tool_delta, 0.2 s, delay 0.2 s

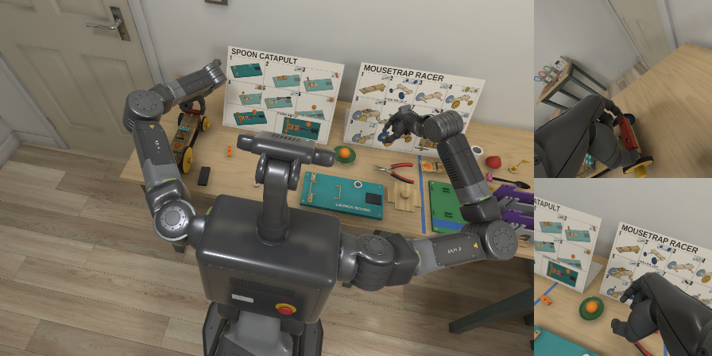R 396 815 718, -40 91 8, 20 0 98, 19, tips 15 23 124, 15 71 126, 6 43 74, -10 41 66, -22 40 59. L -263 941 936, -2 100 0, 98 2 -19, 40, tips 15 -9 124, 15 -84 125, 6 -45 63, -10 -42 56, -22 -41 51. Base. Camera 1023, 2 83 56, 100 -2 0

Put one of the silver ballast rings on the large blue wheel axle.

R500500500500500500499t500500500i500500500m500500499r500500500l500500499 L500500500500500500505t500503500i500496500m500501507r500500503l500503504 B500500500
